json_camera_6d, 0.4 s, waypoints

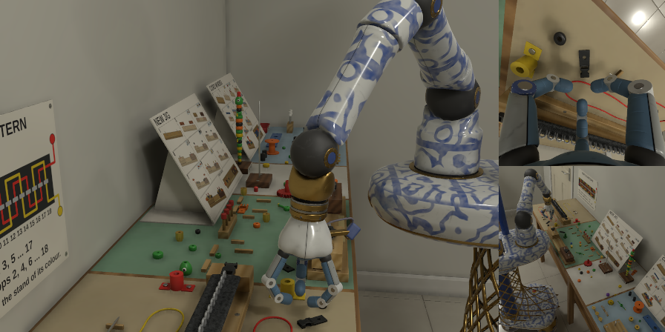R 83 224 889, -7 97 24, -10 23 -97, 30, tips 0 -23 133, 20 12 133, -20 12 133. Base. Camera 503, -1 -96 -27
{"arm": {"position": [0.083, 0.224, 0.889], "rotation": [0.993, 0.091, -0.080, -0.099, 0.230, -0.968], "gripper": 0.030, "thumb": [0.000, -0.023, 0.133], "index": [0.020, 0.012, 0.133], "middle": [-0.020, 0.012, 0.133]}, "base": [0.000, 0.000, 0.000]}

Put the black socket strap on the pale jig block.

{"arm": {"position": [0.089, 0.266, 0.899], "rotation": [0.995, 0.090, -0.043, -0.063, 0.233, -0.970], "gripper": 0.030, "thumb": [0.000, -0.023, 0.133], "index": [0.020, 0.011, 0.133], "middle": [-0.020, 0.012, 0.132]}, "base": [0.000, 0.000, 0.000]}
